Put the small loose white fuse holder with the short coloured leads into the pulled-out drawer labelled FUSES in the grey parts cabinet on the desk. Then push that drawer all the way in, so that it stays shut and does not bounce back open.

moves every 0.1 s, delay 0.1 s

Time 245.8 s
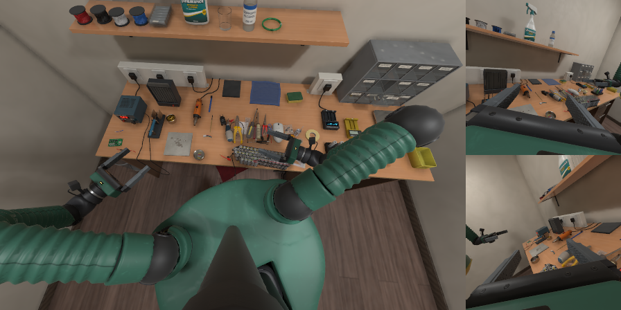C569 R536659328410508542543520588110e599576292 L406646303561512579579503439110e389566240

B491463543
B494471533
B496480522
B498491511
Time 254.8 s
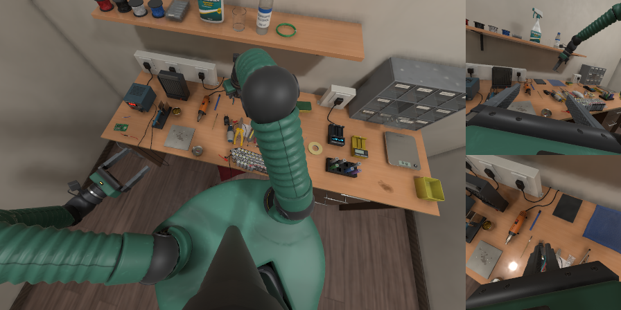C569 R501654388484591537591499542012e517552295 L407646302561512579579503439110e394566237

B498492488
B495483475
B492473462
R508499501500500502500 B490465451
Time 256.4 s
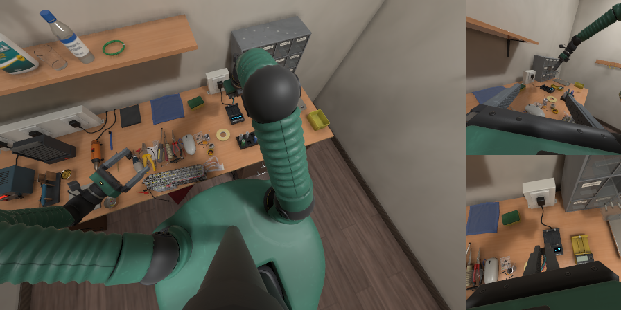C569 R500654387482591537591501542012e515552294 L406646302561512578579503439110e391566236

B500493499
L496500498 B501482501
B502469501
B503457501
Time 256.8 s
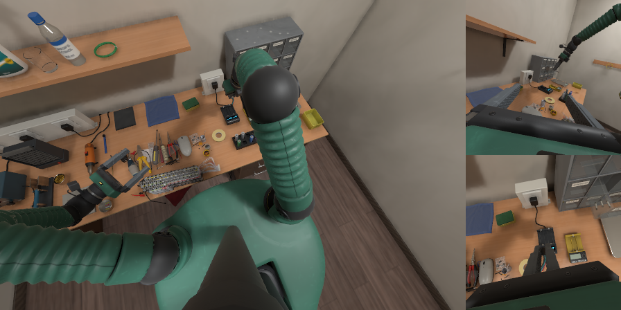C569 R502654388484591537591499542012e520552296 L408647303561511579579502439110e396566238

B504447501
B504442501
B504440500
B503441500
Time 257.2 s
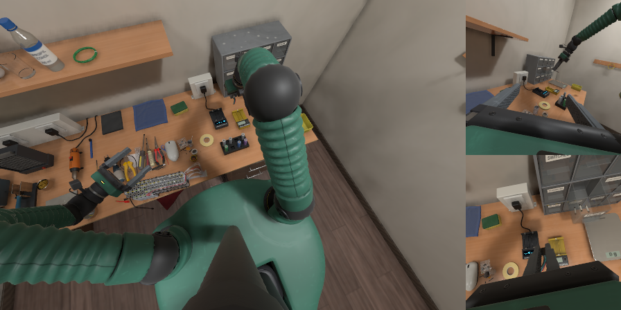C569 R503654388483591537591500542012e520552296 L409646303561512578579503438110e396565237

B503444501
B503450500
B503459500
B502469500
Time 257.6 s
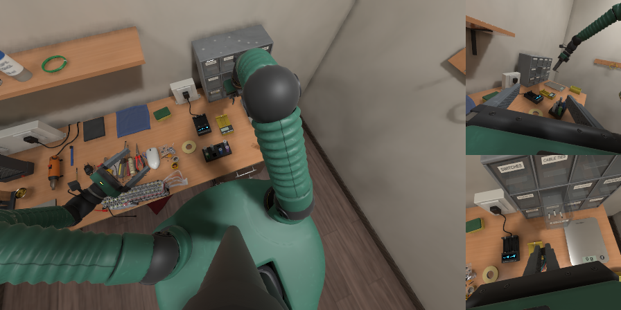C569 R500654388483591537591500542012e516552295 L407646302561512579579503439110e392566236

B501480500
hold
hold
hold
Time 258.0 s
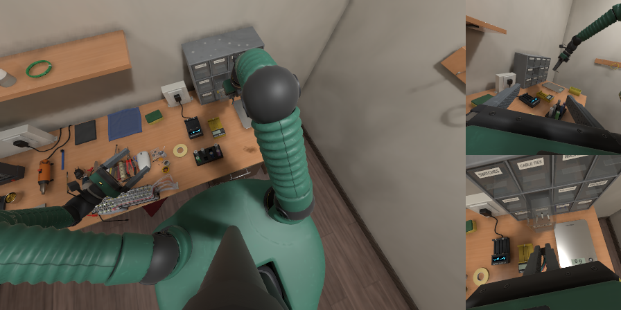C569 R499654387482591537591501542012e514552293 L405646301561512579579503439110e390566235

hold
hold
hold
hold
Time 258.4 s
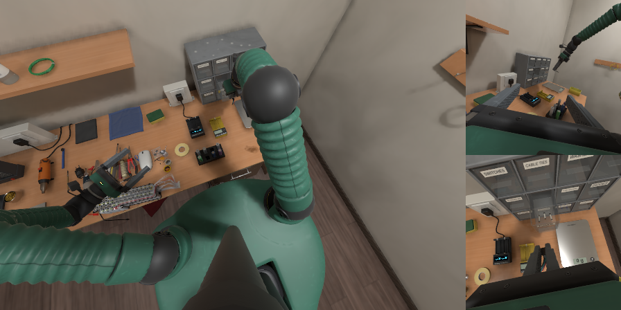C569 R501654388483591537591500542012e518552295 L407646302561512579579503439110e394566237

hold
hold
R500499501
R498499509500498500500
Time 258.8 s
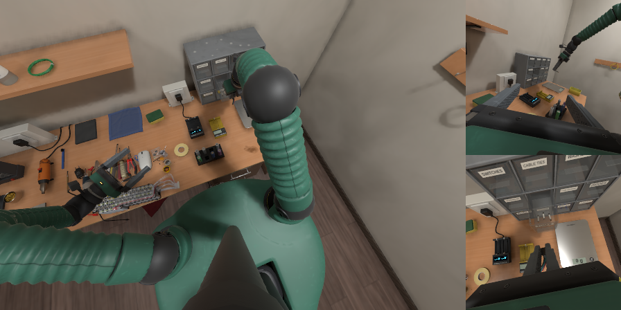C569 R501654388483591537591500542012e517552295 L407646302561512579579503439110e393566237

R494499519501497501500
R489499532502495501500
R485499542502493501500
R483500547502492502500
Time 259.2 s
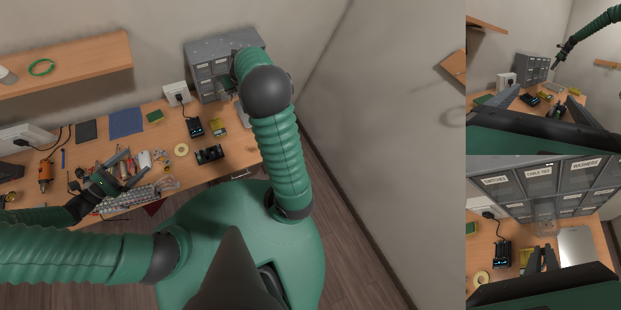C569 R497654398481591537588500547012e515560305 L407646302561512579579503439110e394566237

R482501549503492502500
R484507545503493502500
R487514538503494502500
R491523525
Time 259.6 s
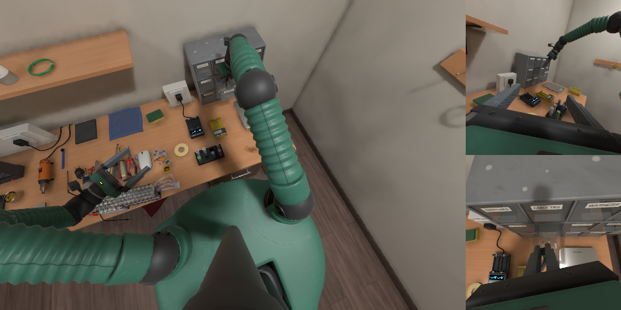C569 R490656416476590536583500555012e515572316 L407646302561512579579503439110e394566236

R495529514
R498531508
R499530506
R499527505
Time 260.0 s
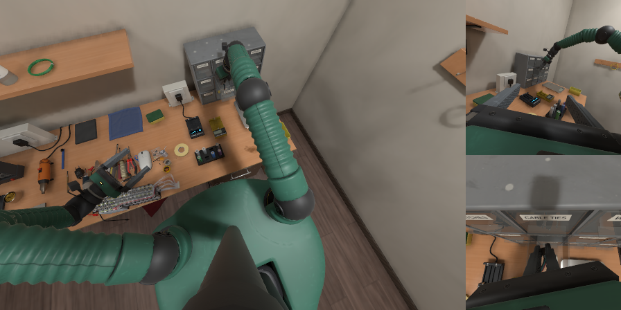C569 R487669424474589537582500558012e516587325 L407646302561512579579503439110e394566236

R499523504
R500517503
R501511501
hold
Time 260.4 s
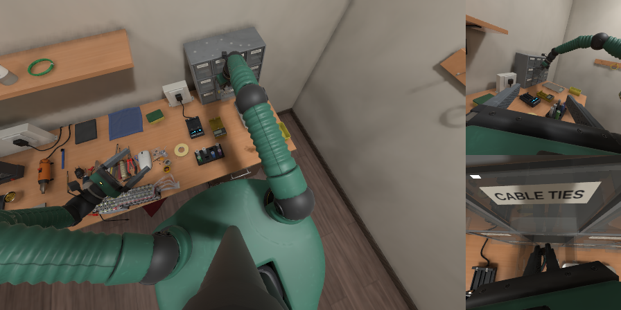C569 R486678426474589537582500558012e516593327 L407646302561512579579503439110e394566236

R502501498
hold
hold
R502501499499500500510
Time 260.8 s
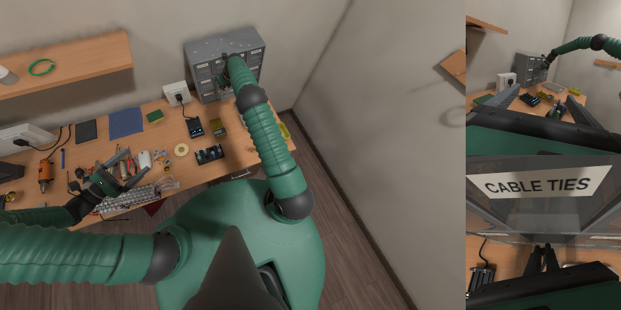C569 R486679426474589538582500558012e516593327 L407646302561512579579503439110e394566237

R502501499499500500509
hold
hold
hold
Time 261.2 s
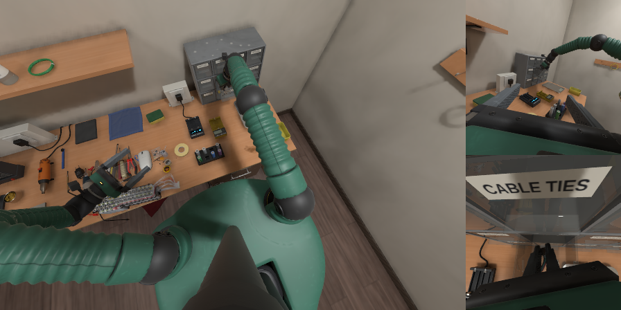C569 R486679426474589537582500558012e516594327 L407646302561512579579503439110e394566237

hold
R501496499
R502488495
R503480492
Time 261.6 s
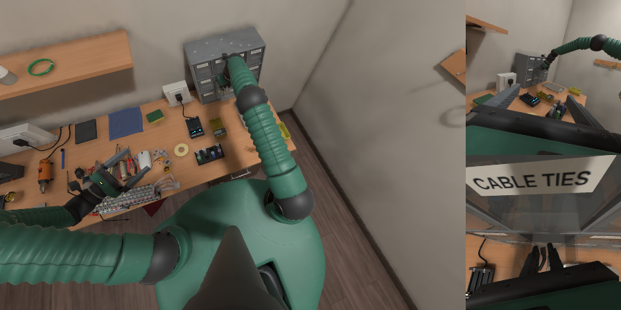C569 R487680426474589537582500558021e516594327 L407646302561512579579503439110e394566236

R505473489
R506468487
R506466487
R506467486500500500500
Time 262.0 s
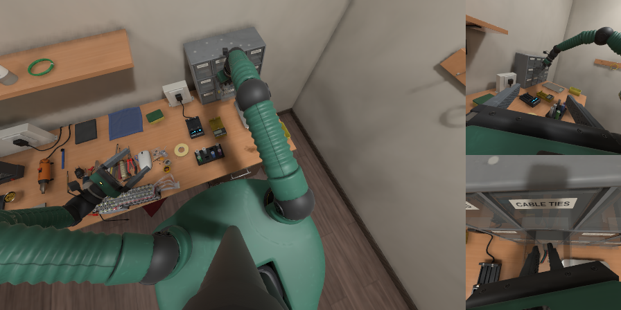C569 R488668421473589537582500558021e516580321 L407646302561512579579503439110e394566236

R509470481502502501500
R513475475503506502500
R517484468505510503500
R521494464507512504500
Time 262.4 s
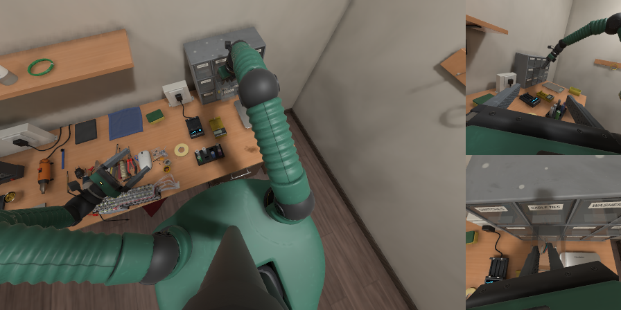C569 R491658414474587541584500554021e517568314 L407646302561512578579503438110e394566236

R521502463507513504500
R520508468507512504500
R513516481505508503500
R507522492503504501500
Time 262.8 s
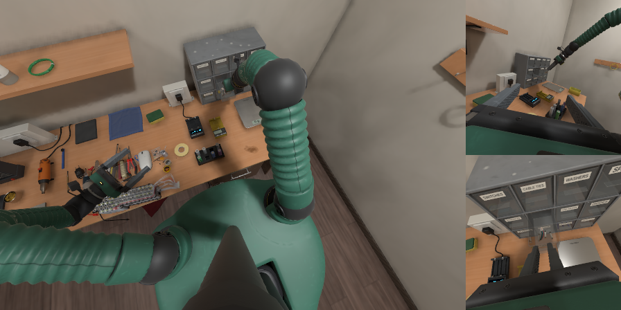C569 R500658399477580556593500537021e528553303 L407646302561512578579503438110e394566237

R503522498502501501500
R501517501502500501500
R500508501502500501500
hold
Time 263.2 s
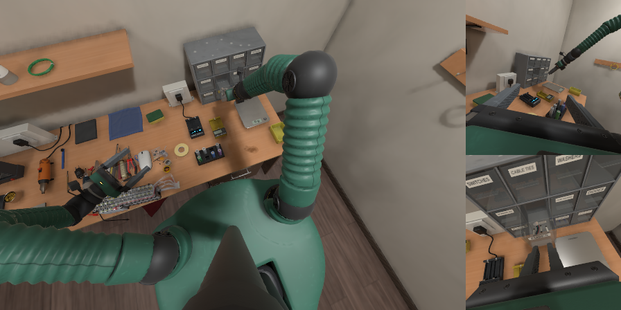C569 R501666398478578559594500535021e540556309 L407646302561512578579503438110e394566236

R499499499
R500499499
hold
R499498503
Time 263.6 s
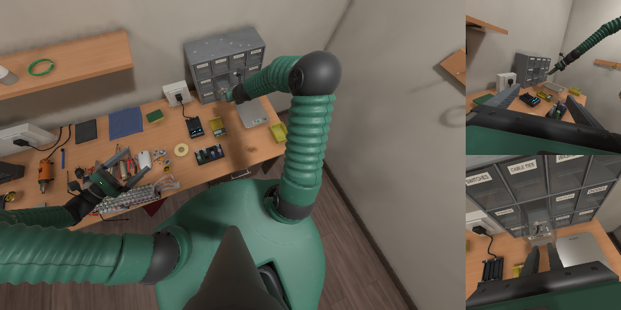C569 R500667399478577560594500535021e542557311 L407646302561512579579503439110e394566237

R495498510501500501500
R492498515
R491499518
R491498523
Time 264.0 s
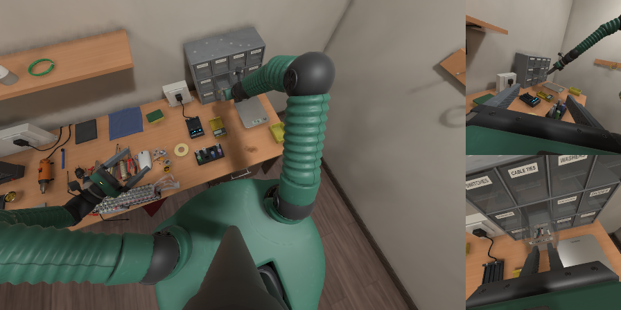C569 R498667402477577560594500535021e539559312 L407646302561512579579503439110e393566237

R490498528
R488497531501500501500
R488497531
R491498528
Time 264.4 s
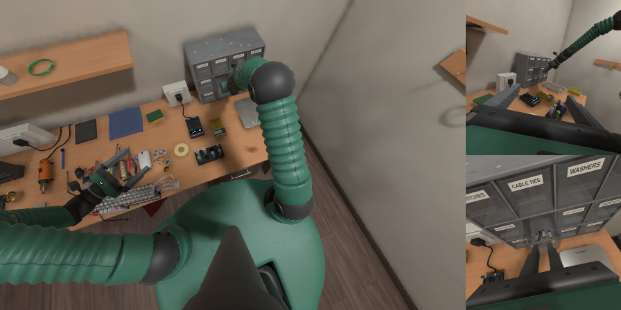C569 R493667414477577560594501535021e521565313 L407646302561512579579503439110e394566237

R493498524
R496498519
R497498514
R498498511
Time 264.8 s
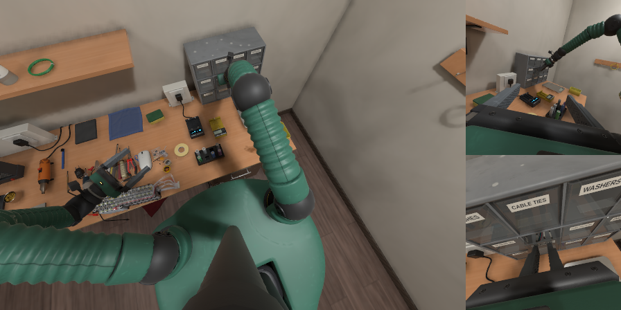C569 R489667424477577560594501535021e513574316 L407646302561512579579503439110e394566236

R497499510
R498499507
R500499503500500500500
hold
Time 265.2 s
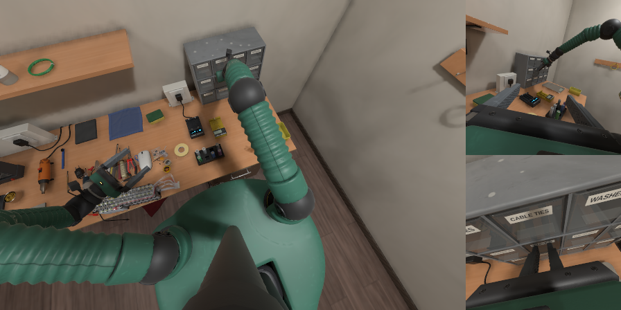C569 R488667429477576560594501535021e511579318 L407646302561512579579503439110e394566236

hold
R502498499501500500540
R505497491501500500540
R509496481500500500540
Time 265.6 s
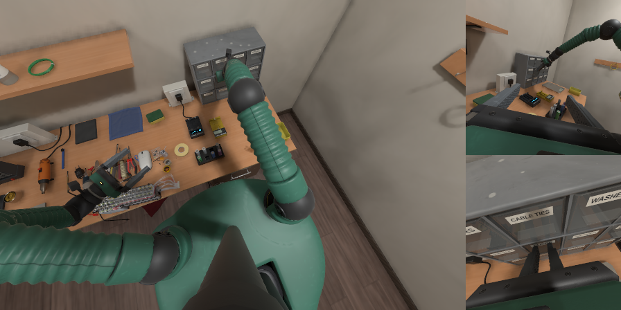C569 R488667429477576560594500535021e511579318 L407646302561512579579503439110e394566237

R513493469498500500540
R516490459497500499540
R518486454495500498540
R519483453493500497540
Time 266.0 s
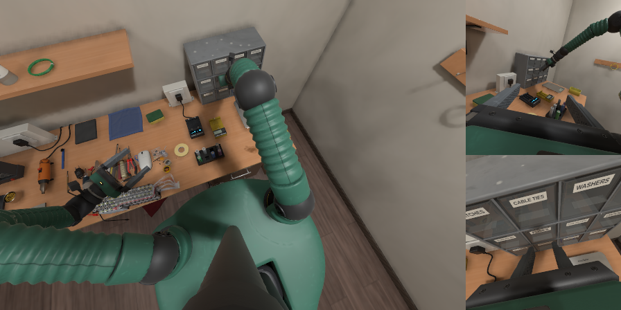C569 R492664417478577559594500535049e515567312 L407646302561512578579503438110e394566236

R518481454491500497540
R517482458491500497532
R514486468493500497500
R510491479495500497500
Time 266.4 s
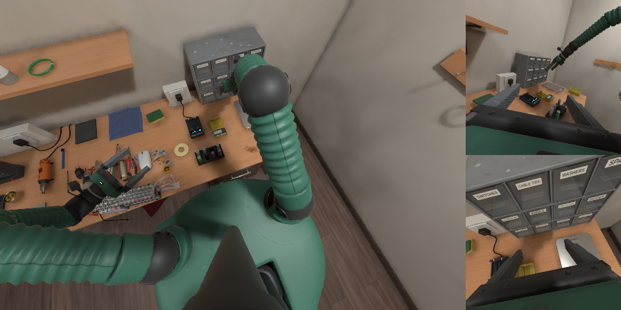C569 R499657399480584551594500535107e516555299 L407646302561512578579503438110e394566237

R505496490
R502499496
R502499499499500500500
hold
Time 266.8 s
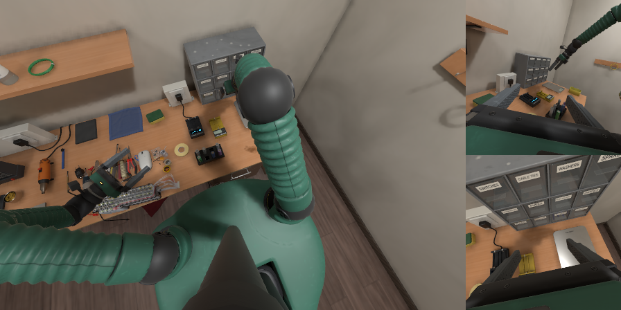C569 R501655393483586548594499535110e516553295 L407646302561512579579503439110e394566237

hold
hold
hold
hold
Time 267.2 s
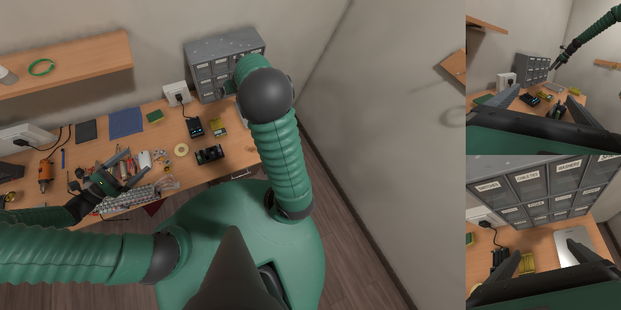C569 R501655393483586547594500535110e515553295 L407646302561512579579503439110e394566237

hold
hold
hold
hold
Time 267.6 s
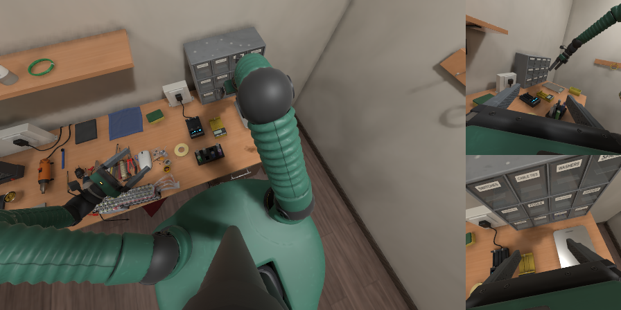C569 R501655393483586547594500535110e515553295 L407646302561512579579503439110e394566237

hold
hold
hold
hold
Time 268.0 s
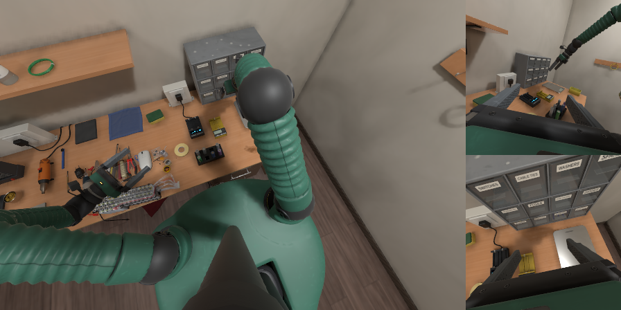C569 R501655393483586547594500535110e515553295 L407646302561512579579503439110e394566237

done
